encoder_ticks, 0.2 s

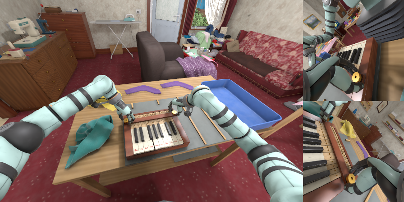R joints 36 49 -15 110 81 -92 36, 532 -242 89, 0 -1 -100, 87 48 -1, 31, tips 12 18 104, 20 61 105, 5 62 105. L joints 80 29 -59 63 139 -102 -49, 527 23 88, 0 1 -100, 59 81 1, 32, tips 14 -17 104, 20 -61 106, 5 -61 105. Torso joints 202. Base. Head -12 33. Camera 173 -20 547, 70 -17 -69, -20 -98 4
2462,2609,1875,3295,2966,996,2456,31,12,18,104,20,61,105,5,62,105,2958,2379,1382,2767,3634,883,1495,32,14,-17,104,20,-61,106,5,-61,105,202,0,0,2048,1912,2428

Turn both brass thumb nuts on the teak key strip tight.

2481,2615,1891,3214,3131,1013,2172,31,12,17,104,20,62,105,5,61,105,2915,2451,1387,2907,3503,1079,1659,31,13,-17,104,20,-61,106,5,-62,105,202,0,0,2048,1913,2429
